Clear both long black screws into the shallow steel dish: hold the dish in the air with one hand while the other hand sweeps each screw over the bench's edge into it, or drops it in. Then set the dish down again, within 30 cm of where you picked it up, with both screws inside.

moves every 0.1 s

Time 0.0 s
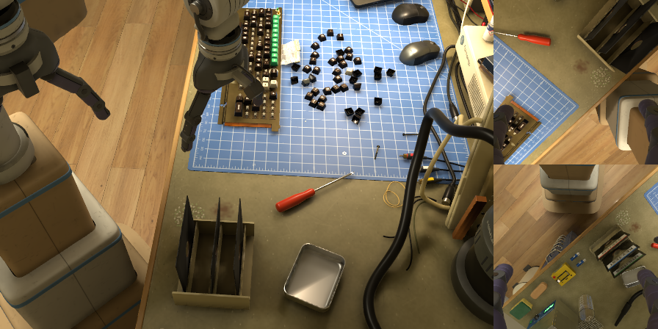C552 R442614347500600500575500566126t500426646i500574647e400536316 L491654392500600500425500434126t500575646i500426647e517560430

R498499500 L498498500
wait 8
R498497500500499499500t500501500i500499500 L499497500t500499500i500501500
R501487499502493495500t500511500i500489500e491488494 L504486497500498499500t500488500i500512500
R504477498505487491500t500507503i500489504e482477487 L511476492499495498500
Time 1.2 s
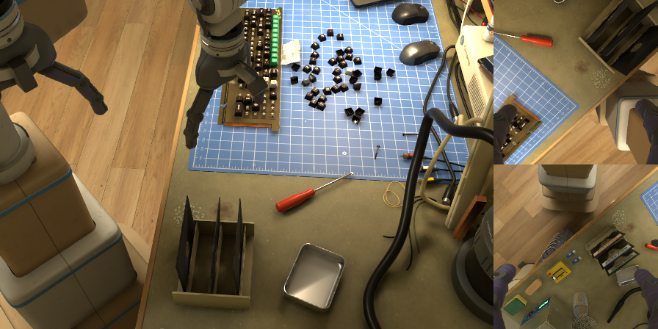C552 R443611347504600502570495571119t500432647i500567647e399535314 L493651391501600500426500433118t500568647i500433647e517559430

R509475497507482487500t500502500i500498500e476475483 L523476483499492497500t500489500i500511500
R514479496507479485500t500501499i500498499e478485480 L535484476499491497500t500493500i500510500
R519484494506477483500t500500498i500501498 L542493472498490497500t500494500i500511500
R522488494505477482500t500502499i500499499 L544499471498491497500t500495500i500511500
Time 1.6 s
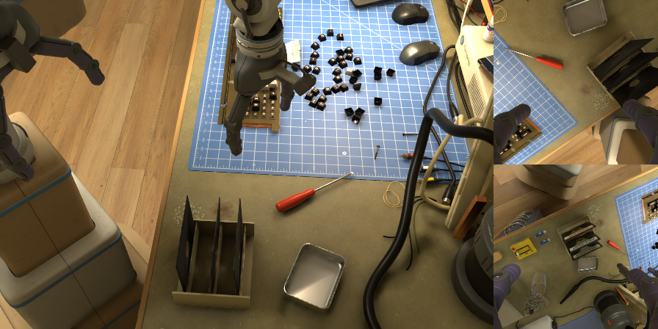C552 R449603346521597514546478586114t500433647i500564647e389528306 L506645382504600498435501424098t500558647i500444647e516554429

R523492494503478481500t500503500i500499500 L543505472498491497500t500494500i500511500
R523493495502479481500t500514502i500479502 L542508472498491497500t500493499i500511496
R522495495501479480500t500503500i500498500 L541511473497490496500t500493499i500511492
R523497495500480478500t500508501i500487501 L539514474497490496500t500492500i500512486
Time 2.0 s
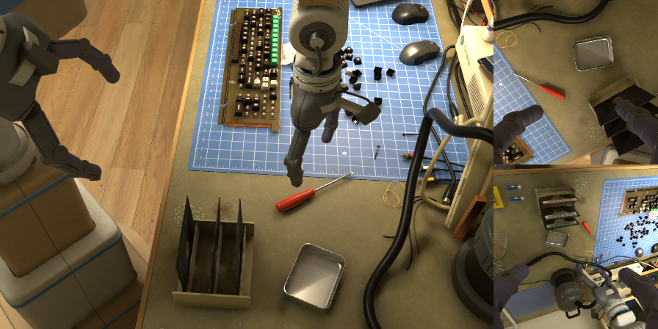C552 R462601343543586528504467594098t500441647i500556648e385532297 L527650369508600496448501415072t500549646i500460642e516557421

R524500495499481478500t500495499i500509498 L531518480497491496500t500492497i500512487
R526501495498481477500t500496499 L523519486497493496500t500492494i500511491
R526503497497483477500 L511512493498496497500t500492491i500511496
R526505499497484476500i500504499 Lt500489488i500510499
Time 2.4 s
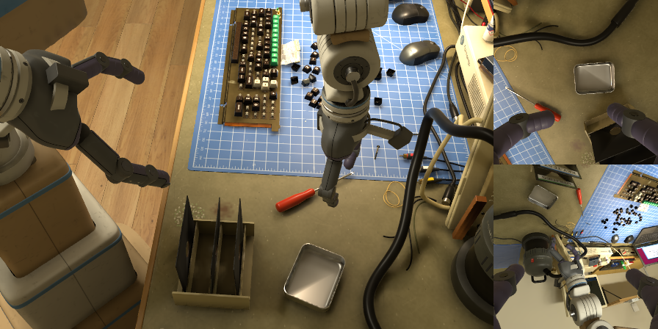C552 R475601342560570540469475592108t500437646i500562647e383542290 L536656363511599494455500411048t500538639i500474631e514563414

R528507501496485475500 Lt500489490i500505500
R529509503495487476500e508531498 Lt500491493i500505500
R528513507495489478500e511529503 L498499500500500500500t500494497
R524513510495492482500 Lt500495499
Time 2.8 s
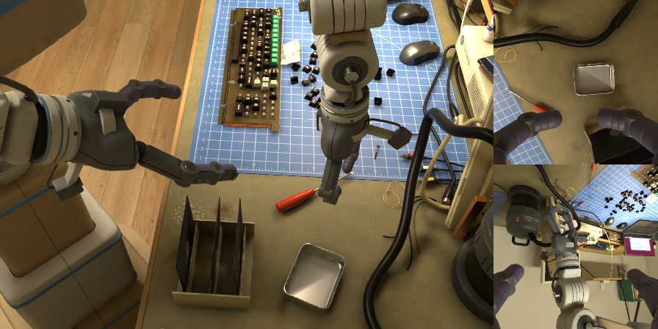C552 R488606344571552548447495585108t500437646i500562647e386554289 L535656363512599494455500411031t500527630i500480631e514563414

R514508507497495489500 Lt500495500
hold
R498499501 Lt500494498i500506497
Lt500496500i500501500
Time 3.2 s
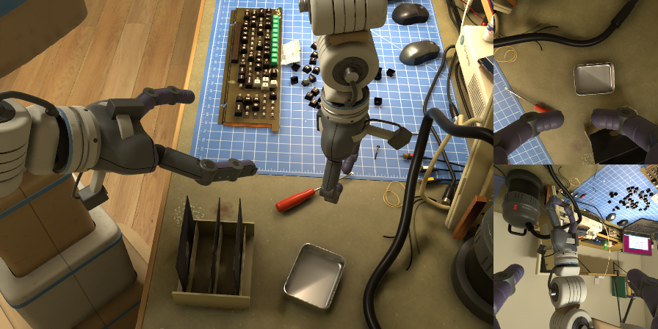C552 R490607345573548549444500583108t500437646i500562647e388558290 L535656363512599494455500411022t500521629i500483629e514563414

Lt500497499i500506498
Lt500494497i500511495
R498498501 L497498501t500500501i500497501
R497497502 L496497501
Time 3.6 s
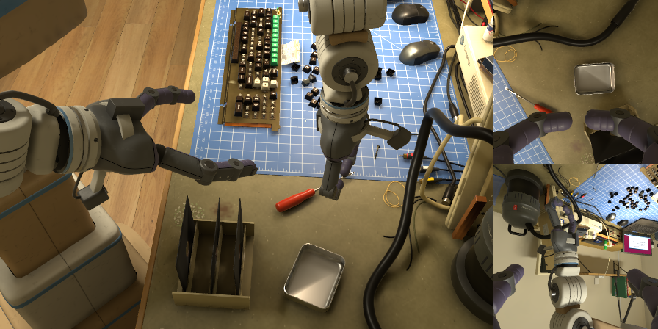C552 R490607345573548549444500583108t500437646i500562647e388558290 L535656363512599494455500411011t500517628i500489627e514563414

hold
hold
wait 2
R497500500 L498499501
R497504500e500514499 L498503501e498505496
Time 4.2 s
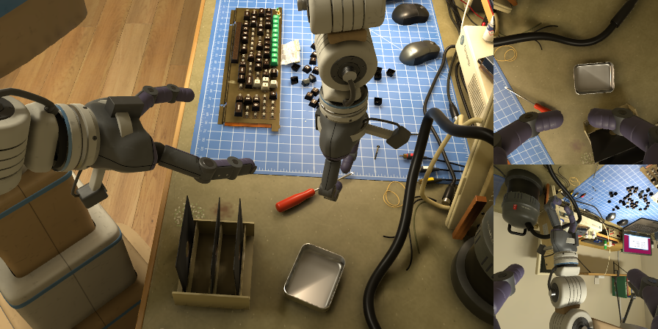C552 R490607345573548549444500583108t500437646i500562647e388558290 L535656363512599494455500411022t500519630i500481630e514563414

R498509500e499525498 L498509501e498512496
R498515500e499532498 L498514500e500520497
R498520500e500533500 L498519500e499525498
R498524500e500535500 L498524501e500529497
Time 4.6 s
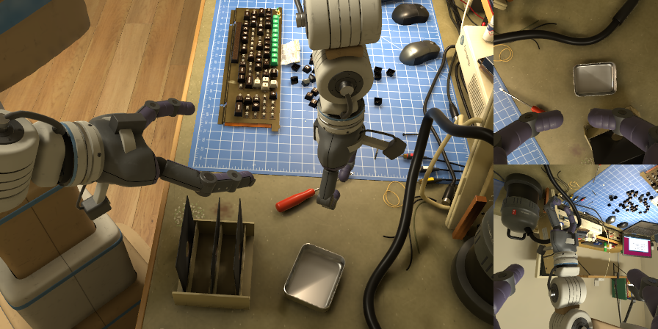C552 R490614345573548549444500583108t500437646i500562647e387570289 L535663363512599494455500411022t500519630i500481630e514570414

R498524500e501534501 L498524501e500528497
R498520501e501529501 L499520501e499524497
R498516501e501524501 L498516500e499520497
R498518500e501525501 L498517500e499521497
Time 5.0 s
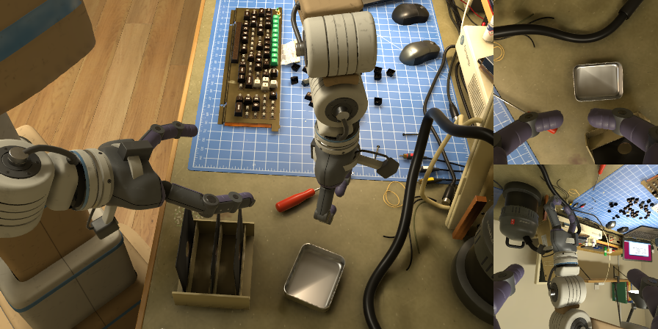C552 R490624345573548549444500583108t500437646i500562647e387583289 L535673363512599494455500411022t500520630i500481630e514580414

R498519500e501527501 L498519501e500524497
R499520500e501527501 L499520501e499525497
R498519500e501526501 L499518501e500522497
R498518501e501525501 L498518500e499522497
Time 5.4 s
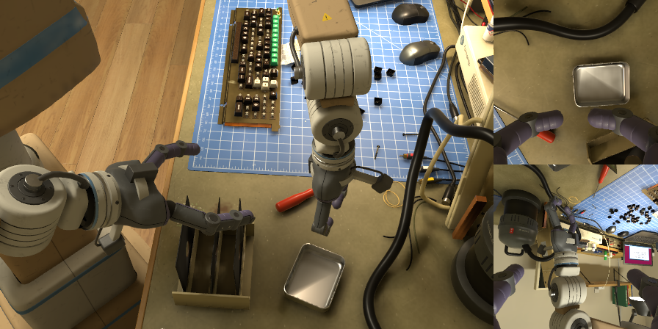C552 R490633345573548549444500583108t500437646i500562647e387594289 L535682363512599494455500411022t500520630i500481630e514590415

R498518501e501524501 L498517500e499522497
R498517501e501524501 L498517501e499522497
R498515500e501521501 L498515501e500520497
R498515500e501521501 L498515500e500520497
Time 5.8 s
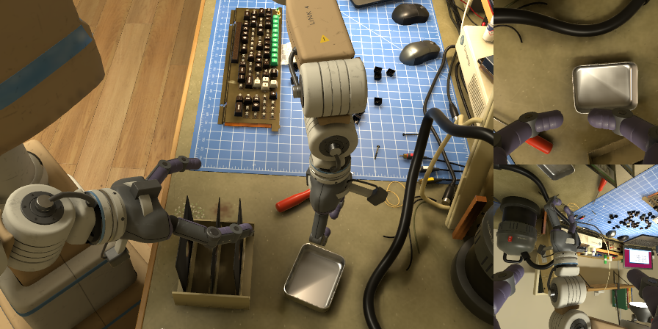C552 R490641345573548549444500583108t500437646i500562647e387604289 L535690363512599494455500411022t500520630i500481630e515598415

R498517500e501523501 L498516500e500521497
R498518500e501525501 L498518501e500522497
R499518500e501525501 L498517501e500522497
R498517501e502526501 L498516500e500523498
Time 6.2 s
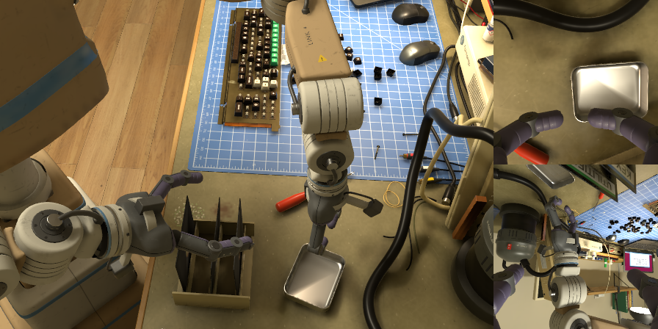C552 R490649345573548549444500583108t500437646i500562647e387614289 L535698363512599494455500411022t500520630i500481630e515607415

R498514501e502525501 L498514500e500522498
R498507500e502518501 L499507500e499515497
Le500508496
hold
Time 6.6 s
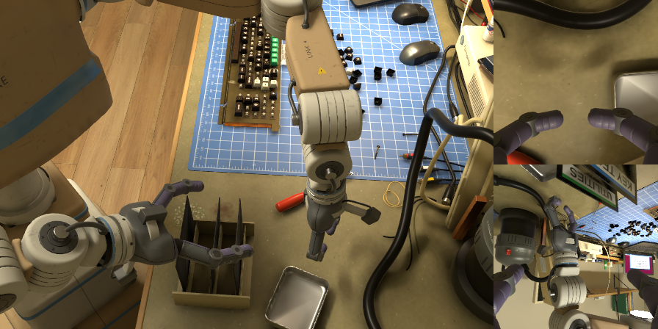C552 R490653345573548549444500583108t500437646i500562647e387622289 L535702363512599494455500411022t500520630i500481630e515613416

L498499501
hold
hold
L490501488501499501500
